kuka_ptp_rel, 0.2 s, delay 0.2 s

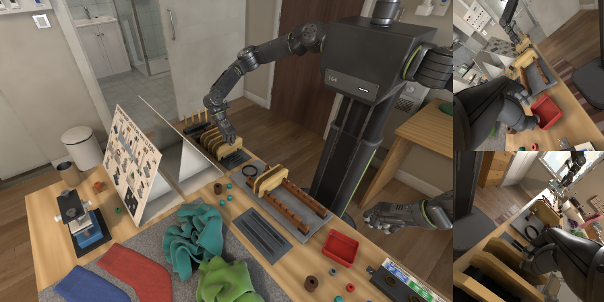R joints 31 63 -53 88 105 -64 -85, 399 -303 77, 0 0 -100, -1 100 0, 4, tips 12 31 105, 20 46 106, 5 47 105, -8 34 54, -18 33 49. L joints 94 81 -122 105 124 -47 -77, 375 328 160, 1 1 -100, -21 98 0, 24, tips 13 -21 104, 20 -58 106, 5 -57 105, -8 -34 55, -18 -32 50. Torso joints 817. Base. Camera 907 366 734, -45 -62 -65, -80 60 -2

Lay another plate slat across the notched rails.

R: PTP_REL {A1 2.20, A2 -1.70, A3 -0.25, A4 5.37, A5 -3.42, A6 -0.06, A7 8.23}
R: GRIP(0.0)
R: SET_ring({ring_x 0.1, ring_y -0.1, ring_z -1.4})
R: SET_little({little_x -0.5, little_y 0.0, little_z -1.0})
L: PTP_REL {A1 -0.02, A2 -0.08, A3 0.01, A4 -0.09, A5 0.06, A6 0.00, A7 -0.02}
L: GRIP(24.5)
